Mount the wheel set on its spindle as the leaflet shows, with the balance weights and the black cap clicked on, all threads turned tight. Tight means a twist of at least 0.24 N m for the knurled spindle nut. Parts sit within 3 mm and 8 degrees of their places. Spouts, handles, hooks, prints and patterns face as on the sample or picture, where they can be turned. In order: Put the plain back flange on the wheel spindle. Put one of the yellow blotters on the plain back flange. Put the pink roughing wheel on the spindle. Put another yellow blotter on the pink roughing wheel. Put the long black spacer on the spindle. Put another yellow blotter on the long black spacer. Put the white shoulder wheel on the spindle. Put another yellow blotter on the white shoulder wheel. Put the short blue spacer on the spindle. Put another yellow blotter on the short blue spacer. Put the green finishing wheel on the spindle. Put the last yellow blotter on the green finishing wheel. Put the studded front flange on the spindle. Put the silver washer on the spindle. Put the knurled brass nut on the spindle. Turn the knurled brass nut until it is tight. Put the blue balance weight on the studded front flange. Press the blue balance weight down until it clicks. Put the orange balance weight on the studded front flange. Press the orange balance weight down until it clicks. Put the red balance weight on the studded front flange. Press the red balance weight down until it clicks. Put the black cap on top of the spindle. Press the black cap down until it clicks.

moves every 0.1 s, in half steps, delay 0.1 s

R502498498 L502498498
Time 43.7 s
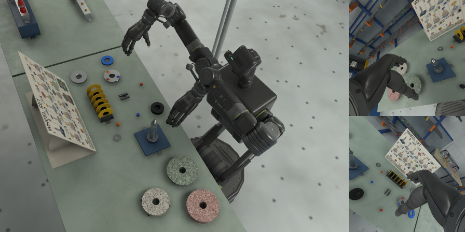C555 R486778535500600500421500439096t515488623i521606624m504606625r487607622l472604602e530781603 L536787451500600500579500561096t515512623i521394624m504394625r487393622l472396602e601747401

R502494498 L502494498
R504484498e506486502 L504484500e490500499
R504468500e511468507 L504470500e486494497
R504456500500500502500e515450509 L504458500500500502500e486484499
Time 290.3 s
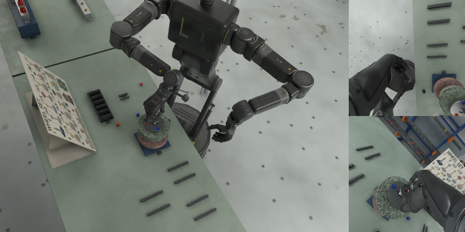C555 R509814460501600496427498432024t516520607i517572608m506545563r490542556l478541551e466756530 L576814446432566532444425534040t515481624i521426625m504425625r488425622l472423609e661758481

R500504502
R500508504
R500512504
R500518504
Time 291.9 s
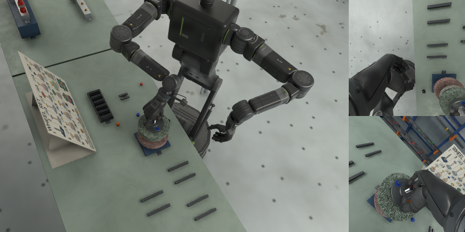C555 R509823460502600495427498432024t516519607i517573608m506545563r490542556l478541551e466761530 L576814446432565532444425534040t515481624i521426625m504425625r488425622l472423609e661758481

Ri500503500
Rt499496501i499505500m500499503r500499502l500499501
Rt499496501i499505501m500500506l500499504
Rm500500506r500499506l500499503
Rm500500508r500500504l501498503
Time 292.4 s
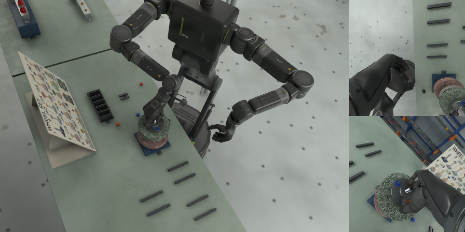C555 R509823460502600496427498432031t516515608i516578609m506544567r490540558l478540554e466761530 L576814446432565532444425534040t515481624i521426625m504425625r488425622l472423609e661758481

Rm500499507r500500503l501498503
R500498502m500499506r500500502l501499503
R500492502t500499501m500500504r500500502
R500482502m500500501r500500502l500500502
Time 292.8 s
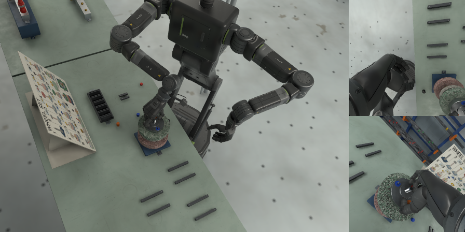C555 R509823460502600496427498432032t515515608i516579609m506543575r490540563l479538557e466761530 L576814446432565532444425534040t515481624i521426625m504425625r488425622l472423609e661758481

R500466502m500500499r500500502e502478498
R500456504m500500498r500500502e500470498
R500452504t500501500l500501501
R500464504
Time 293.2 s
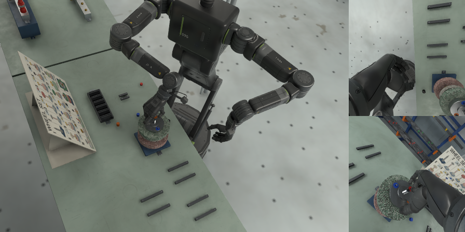C555 R509816460502600495427498432032t515514609i516579609m506543575r490540565l479538559e465756530 L575814446432566532444425534040t515481624i521426625m504425625r488425622l472423609e661759481

R500470502
hold
hold
hold
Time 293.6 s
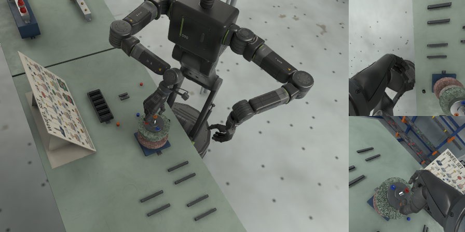C555 R509812460502600496427498432032t515515609i516579609m506543575r490540566l479539560e465755530 L576814446432565532444425534040t515481624i521426625m504425625r488425622l472423609e661759481

hold
Rt500499500i500501502
Rt501496507i501507509m499501511
Rt504487514i502517515m499513534
Rt500479514i504522512m499544547
